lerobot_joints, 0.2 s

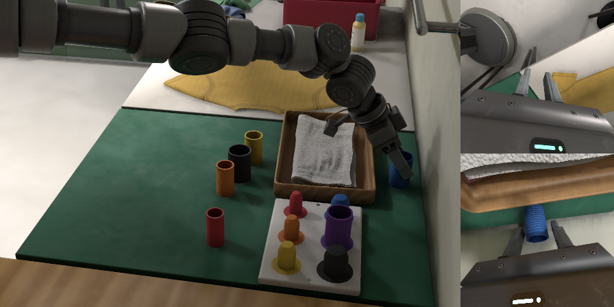R joints 81 13 -136 14 -39 16 148, 803 -453 48, 48 -28 -83, 50 87 0, 54. L joints 114 32 -116 118 -70 12 93, 470 231 182, 0 0 -100, 98 17 0, 27. Torso joints 687. Camera 27 -1213 716, 39 75 -53, 88 -47 -1
{"right_j1.pos": 80.6, "right_j2.pos": 12.8, "right_j3.pos": -136.5, "right_j4.pos": 14.0, "right_j5.pos": -39.4, "right_j6.pos": 15.6, "right_j7.pos": 147.8, "right_grip.pos": 49, "left_j1.pos": 114.1, "left_j2.pos": 32.2, "left_j3.pos": -115.6, "left_j4.pos": 117.8, "left_j5.pos": -70.2, "left_j6.pos": 12.4, "left_j7.pos": 93.2, "left_grip.pos": 25, "t1.pos": 687.3}

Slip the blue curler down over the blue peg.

{"right_j1.pos": 80.8, "right_j2.pos": 13.0, "right_j3.pos": -136.0, "right_j4.pos": 14.5, "right_j5.pos": -39.4, "right_j6.pos": 15.1, "right_j7.pos": 147.6, "right_grip.pos": 32, "left_j1.pos": 114.1, "left_j2.pos": 32.2, "left_j3.pos": -115.5, "left_j4.pos": 117.8, "left_j5.pos": -70.1, "left_j6.pos": 12.4, "left_j7.pos": 93.2, "left_grip.pos": 25, "t1.pos": 687.0}
